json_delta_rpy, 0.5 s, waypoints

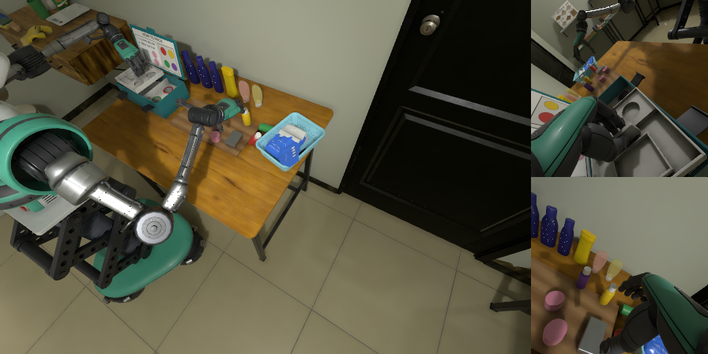R 525 -395 864, 22 17 -96, 97 -4 22, 85, tips 15 -4 124, 21 97 125, 4 97 125, -12 97 122, -27 94 107. L 615 183 838, -3 -11 -99, 28 95 -11, 2, tips 15 -37 124, 22 -55 126, 4 -54 125, -13 -52 122, -28 -52 109. Base. Camera 31 -874 1528, 42 30 -86, 47 -88 -7

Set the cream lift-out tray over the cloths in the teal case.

{"right": {"position": {"x": 0.5, "y": 0.7, "z": -0.5}, "thumb": {"thumb_x": 0.1, "thumb_y": 0.1, "thumb_z": 0.0}, "index": {"index_x": 0.2, "index_y": 0.1, "index_z": 0.0}, "middle": {"middle_x": 0.0, "middle_y": 0.2, "middle_z": 0.0}, "ring": {"ring_x": 0.0, "ring_y": 0.2, "ring_z": 0.0}, "little": {"little_x": -1.0, "little_y": 3.7, "little_z": -1.0}}, "left": {"rotation": {"roll": 0.4, "pitch": -0.3, "yaw": 1.5}, "grip": 0.00, "thumb": {"thumb_x": 0.4, "thumb_y": -24.8, "thumb_z": -11.0}, "index": {"index_x": -2.9, "index_y": 16.6, "index_z": -7.2}, "middle": {"middle_x": 0.4, "middle_y": 4.6, "middle_z": -2.2}, "ring": {"ring_x": 1.0, "ring_y": 6.0, "ring_z": -3.0}, "little": {"little_x": 0.1, "little_y": 0.0, "little_z": 0.0}}, "base": {"forward": -0.3, "left": 0.8, "turn_left": 0.0}}
